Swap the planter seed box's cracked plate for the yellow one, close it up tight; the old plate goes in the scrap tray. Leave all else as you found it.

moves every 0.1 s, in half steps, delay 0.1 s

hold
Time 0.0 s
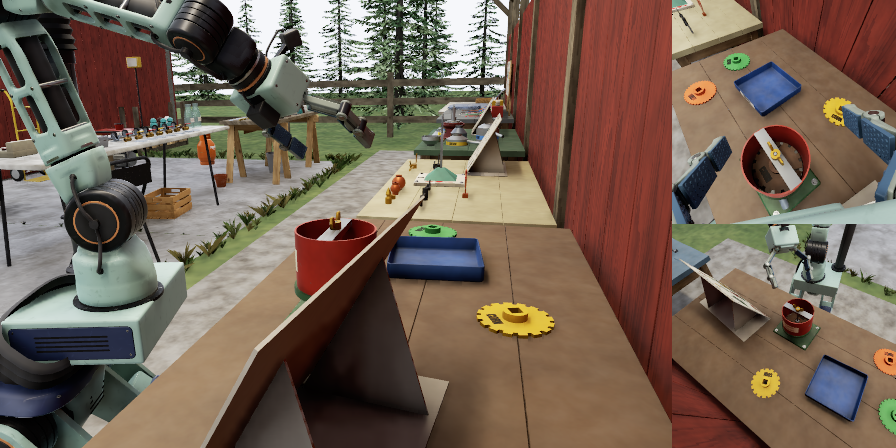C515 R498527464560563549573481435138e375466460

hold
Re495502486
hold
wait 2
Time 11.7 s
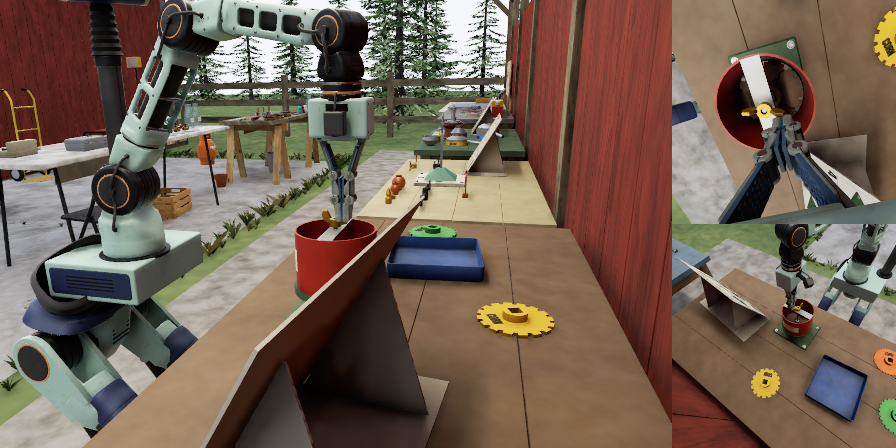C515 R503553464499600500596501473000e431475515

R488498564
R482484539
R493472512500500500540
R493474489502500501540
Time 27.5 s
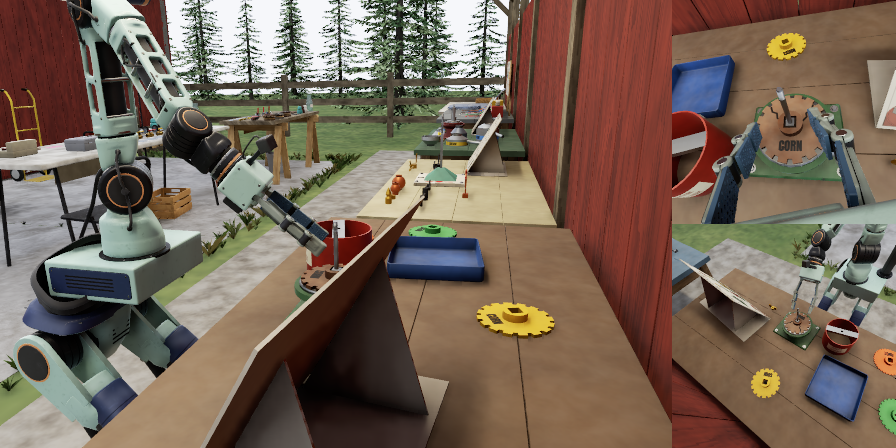C515 R489567471575566496495499400066e387462519

R504498495500504497500
hold
hold
R502500501
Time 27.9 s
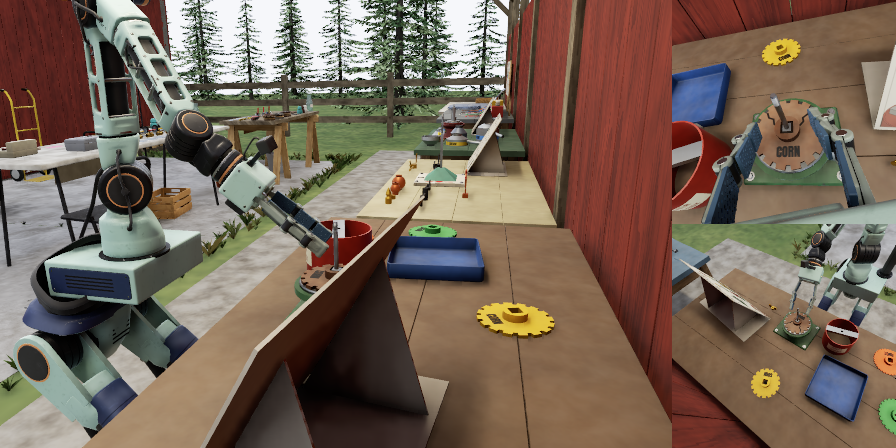C515 R490567470576565494492500400066e390462519

R504510501502500501497
R512526501502500501497
R517538501
R518540499
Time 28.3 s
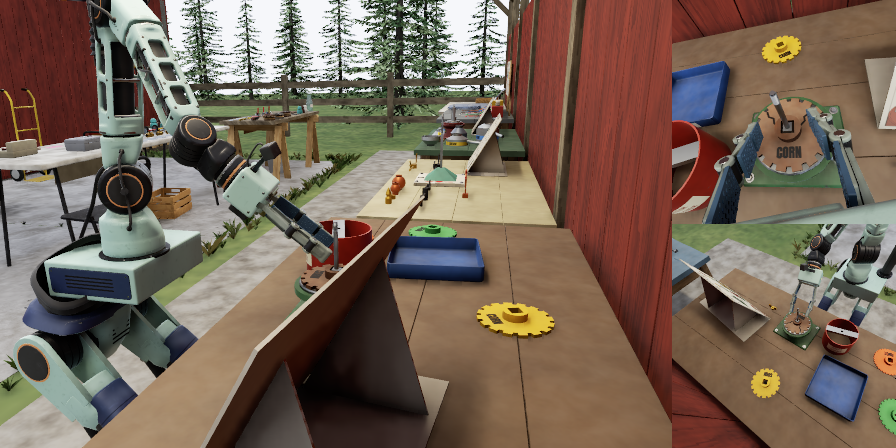C515 R492571470576565494492500400063e396463521

R518536499
R517532498e571520517
R511522499498500499500e549516512
Re521506506
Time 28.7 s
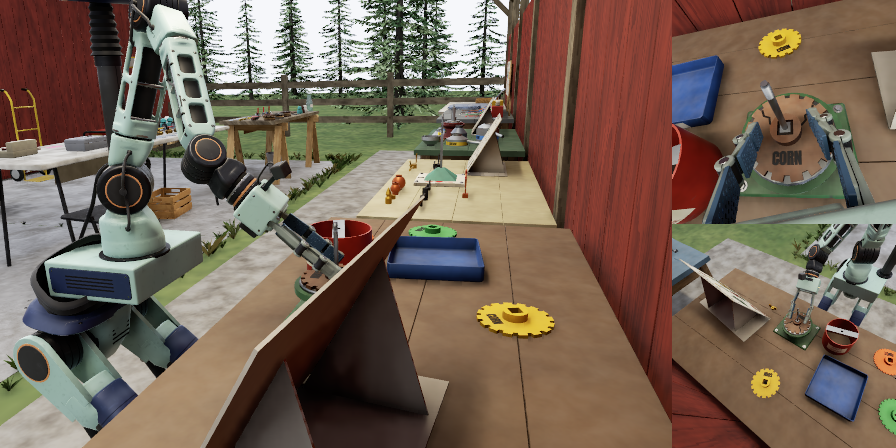C515 R495578470575565494492500400063e414466526

hold
hold
R502500501500500500460
R500500500500500500460
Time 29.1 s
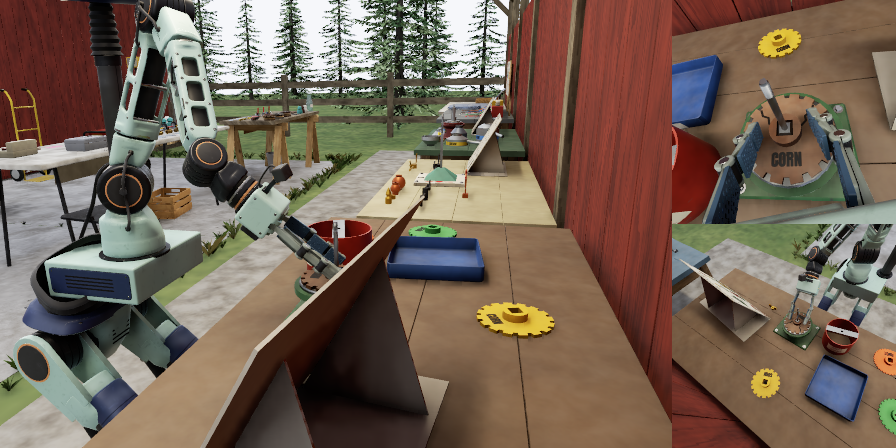C515 R495579470576565494492500400063e416467526

R500500500500500500460
R500500500500500500460
R499500502500500500490
R500500500500500500490
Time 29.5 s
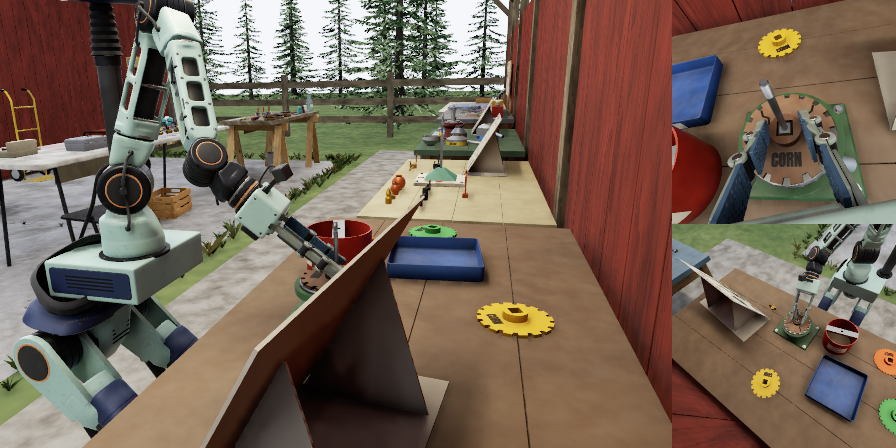C515 R495579470576565494492500400041e416467526

R500500500500500500490
hold
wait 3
R500478500
R500452500
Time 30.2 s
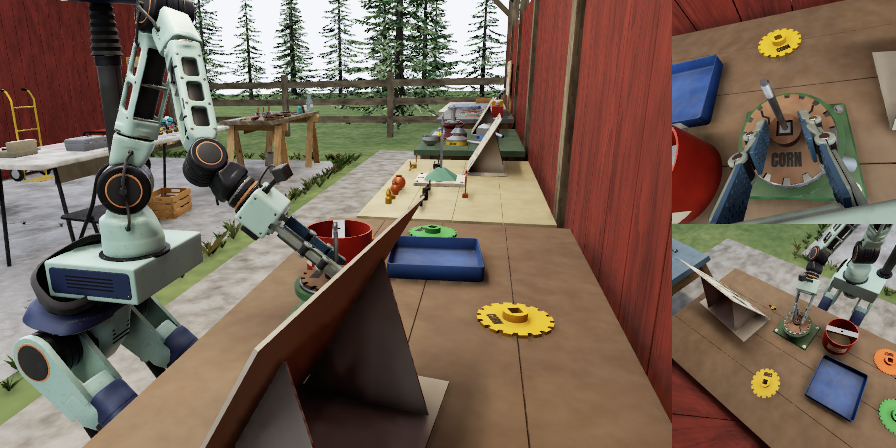C515 R495578470576565494492500400041e416467526

R499428502
R499416502502500501500
R497410500
R501408498501500498500
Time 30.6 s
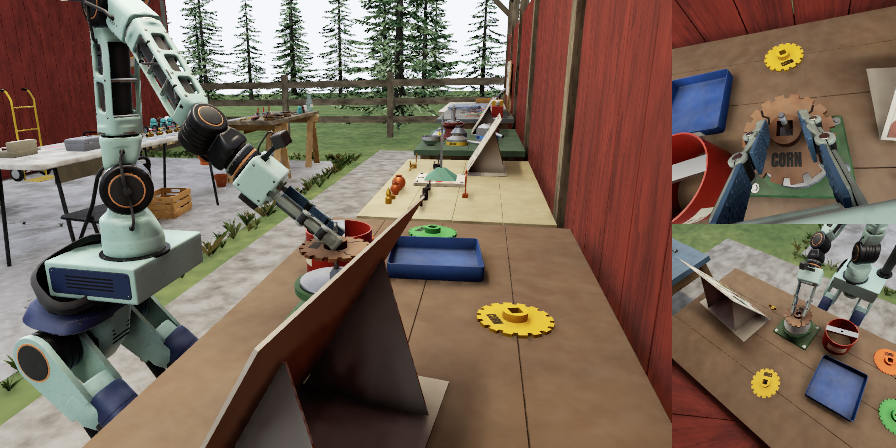C515 R495562470575566494492500400041e393462521

R506412502500496497500
R513428513498488499500
R534462534500480500500
R556496556500474500500
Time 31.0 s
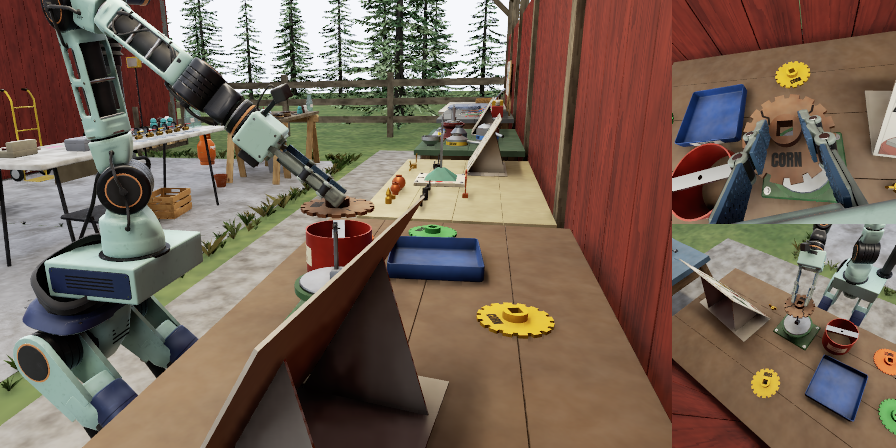C515 R498545472576565498498500400041e377463517

R572522571500470500500
R575534576501468498500
R576542574500466497500
R575544573498466499500
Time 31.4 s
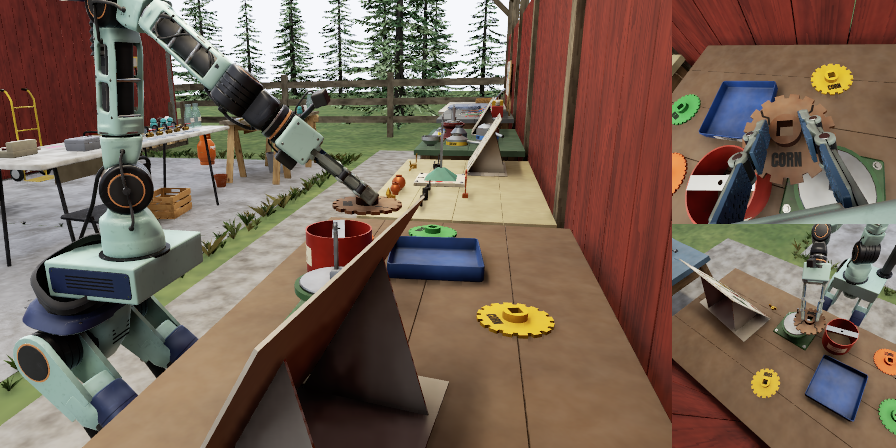C515 R513551488574565516520500402041e395463522

R573546572500466500500
R572550574500466500500
R571552572501466498500
R569550571501466498500
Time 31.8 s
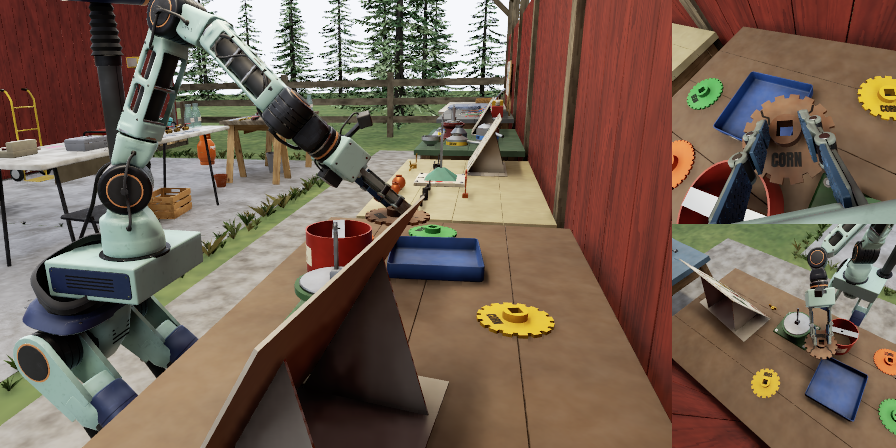C515 R526560502568566532542500409041e421469529

R570554569501468498500
R569554568500468497500e587560509
R565552563498470499500
R559552558500472500500
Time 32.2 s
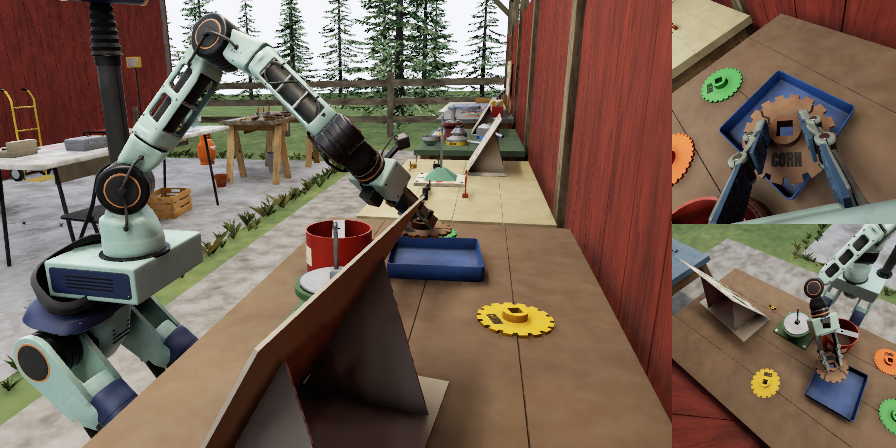C515 R543573519557565550566500425041e442481531

R541542542501478498500
R524530524500486497500
R510516510
R502504501500498500500
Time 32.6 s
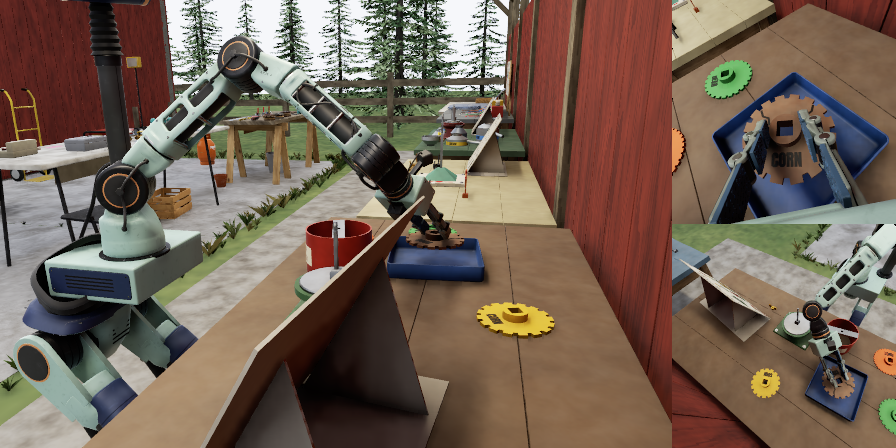C515 R551581527549565558576500436041e454492531

hold
hold
R500522500
R500542500
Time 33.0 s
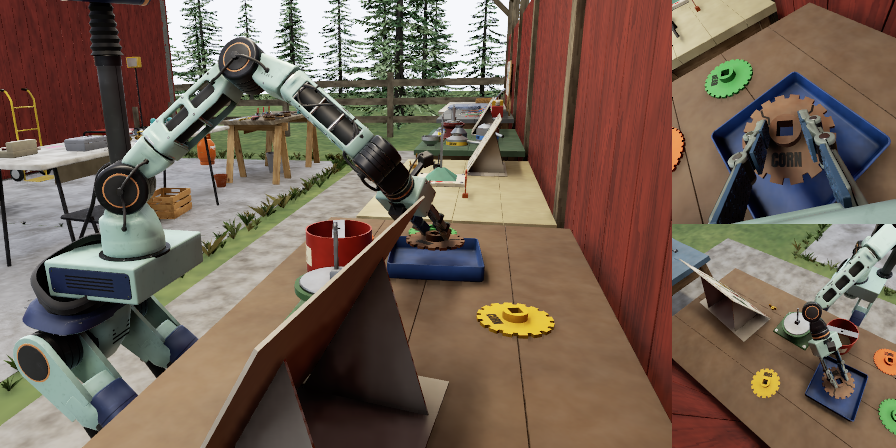C515 R551581527549565558577500436041e454493531

R501548498
R501542498e516522502
R500536500
R499526502
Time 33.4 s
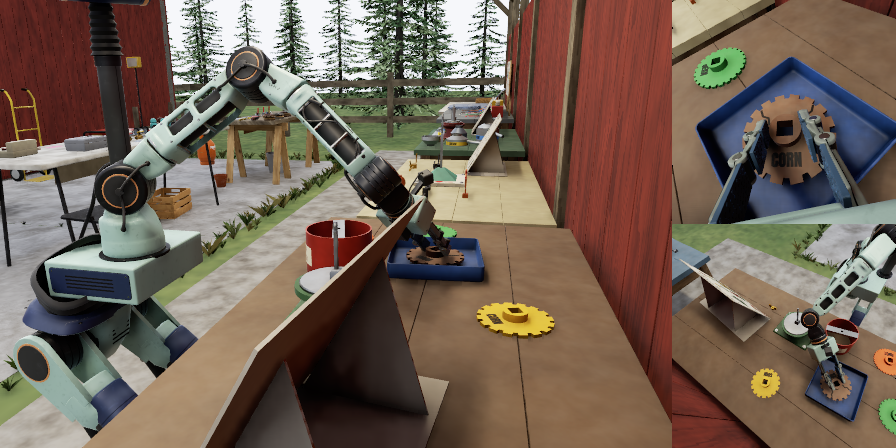C515 R551591527549565559577500436041e458497530

R498512499
hold
hold
R500500500500500500511
hold
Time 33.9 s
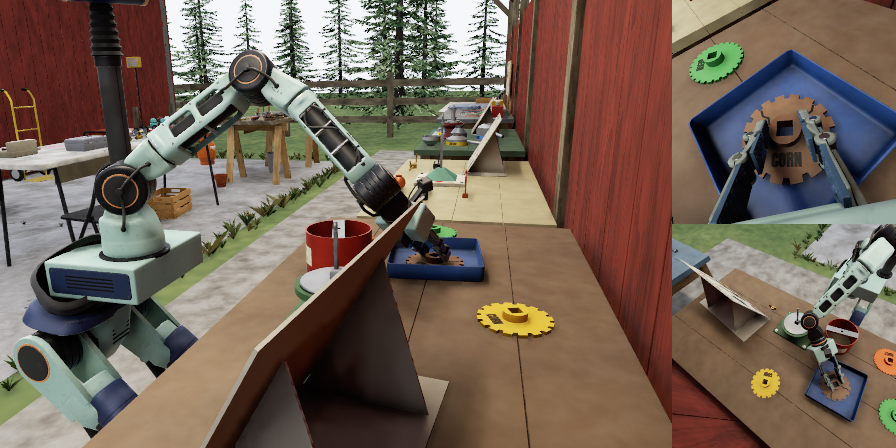C515 R551594527549565558577500436041e459499530

hold
hold
R498498499
R495482494
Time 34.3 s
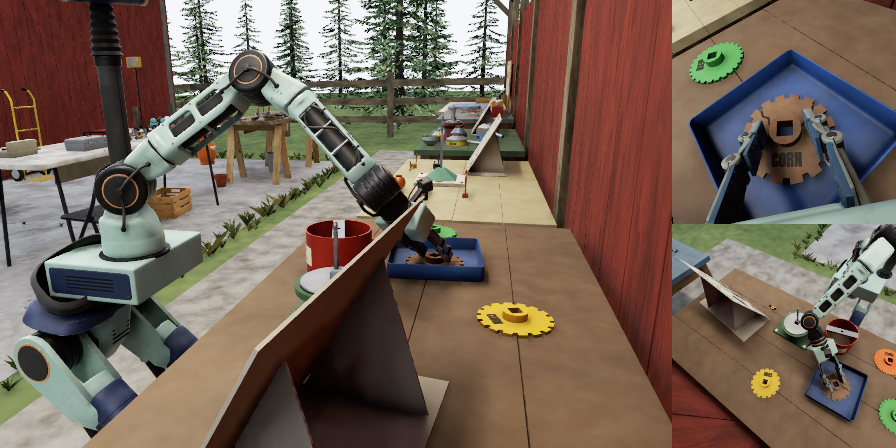C515 R551594527549565558577500436052e459499530

R490462487500502500514
R486448476500504500500
R486446466500506500500
R498460443500512500500e489484489
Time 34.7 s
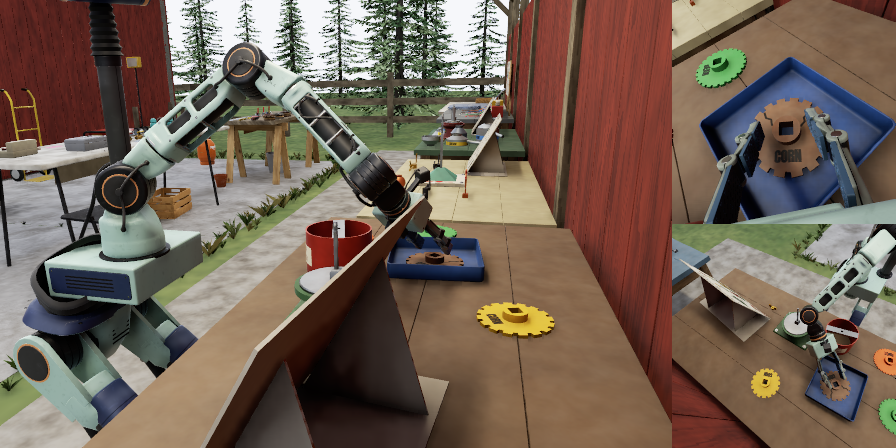C515 R549587525550565558576500435064e456494529

R511476420500518500500e500500480
R522490406501522498500e509512472
R524498400501524498500
R527504400501524498500
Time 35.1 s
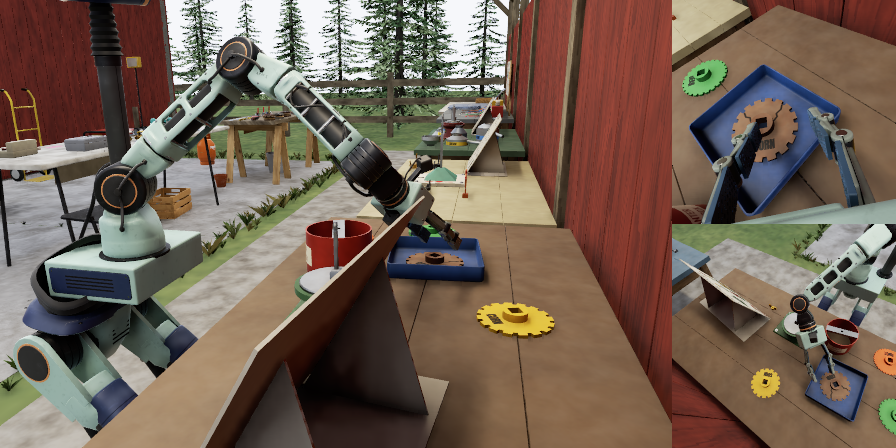C515 R551581509557564551567500426066e455493525

R530506396501526498500
R528508398501526498500
R528508398500526497500e517530468
R530508399500526497500e519534469
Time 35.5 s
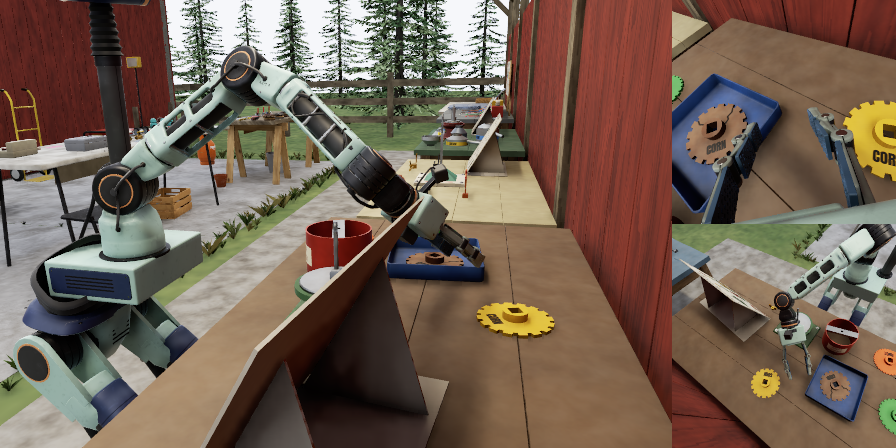C515 R558582487566564541552501415066e458499516

R530508402498524499500
R529508404498524499500
R526508414500522497500
R519506436500518497500
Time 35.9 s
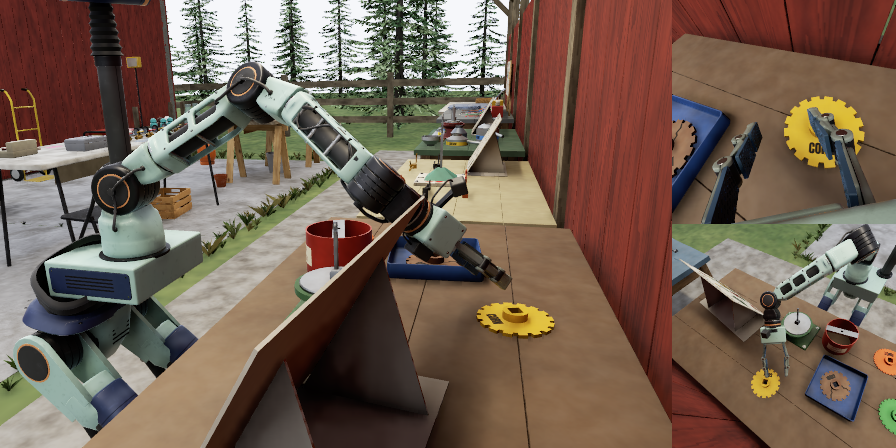C515 R564584465572563529537500407066e462506508

R512504459500512497500
R506502479
R502500494500502500500
hold
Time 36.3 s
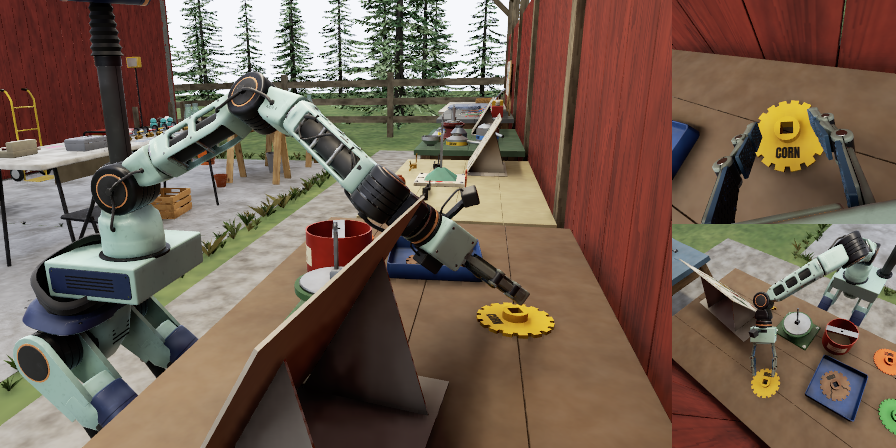C515 R567585455575562522528500404066e463510503

hold
R506514505500500500497
R513530510498502499500
R515538509e514522508
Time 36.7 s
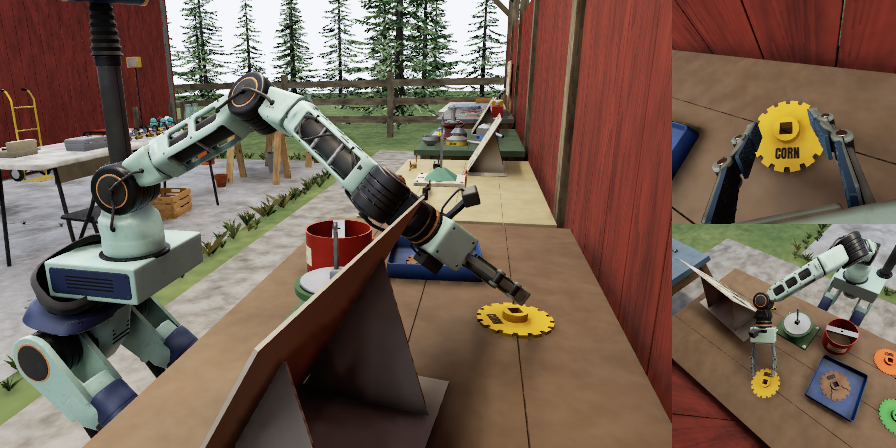C515 R568586455575563522528500404065e463511504

R514536508
R515530504500500500500
R513526503
R507514501
